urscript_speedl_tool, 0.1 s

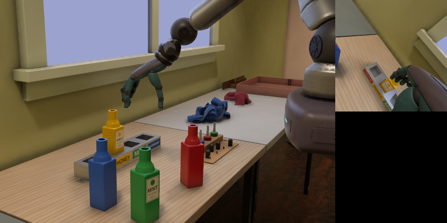R -67 241 1081, 1 100 1, -99 1 12, 84, tips 15 -3 124, 21 97 126, 4 96 125, -12 96 122, -27 95 107. Base. Camera 458, 0 24 97, 100 -1 0

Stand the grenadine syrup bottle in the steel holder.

speedl(in_tool([0.130, -0.197, -0.004, 0.00, 0.01, -0.76]), a=5)
rq_move(30)
set_thumb([0.000, 0.000, 0.000])
set_index([0.000, 0.000, 0.000])
set_middle([0.000, 0.000, 0.000])
set_ring([0.000, 0.000, 0.000])
set_little([0.000, 0.000, 0.000])
set_base([0.000, 0.000, 0.00])
